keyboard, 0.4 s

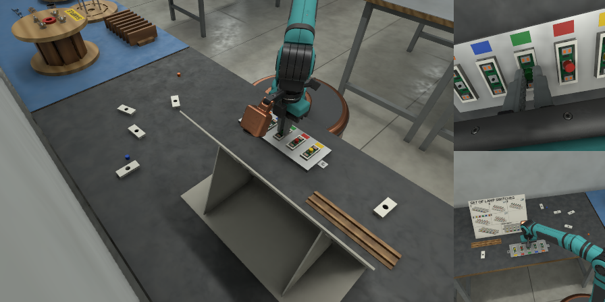R 162 602 637, 0 100 0, 66 0 -75, 11. Base. Camera 636, -1 74 67, 100 1 0

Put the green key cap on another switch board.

> z13
